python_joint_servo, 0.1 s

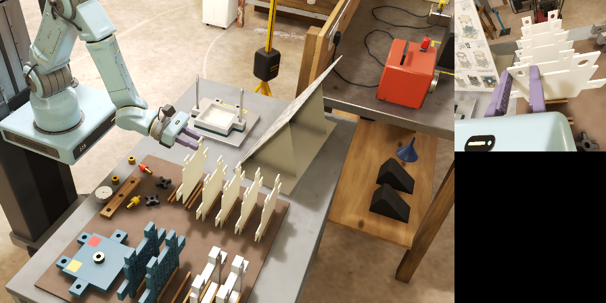R joints 19 31 7 131 146 69 -18, 617 -81 194, 97 3 -22, 3 -100 2, 27. Torso joints 541. Base. Camera 1027 -869 962, -28 69 -66, 91 40 4
arm.servo_j([0.324, 0.540, 0.118, 2.283, 2.544, 1.197, -0.318])
arm.gripper.move(0.027)
torso.move(0.541)
base.move(0.000, 0.000, 0.000)

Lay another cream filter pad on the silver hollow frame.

arm.servo_j([0.378, 0.384, 0.145, 2.272, 2.406, 0.949, -0.138])
arm.gripper.move(0.002)
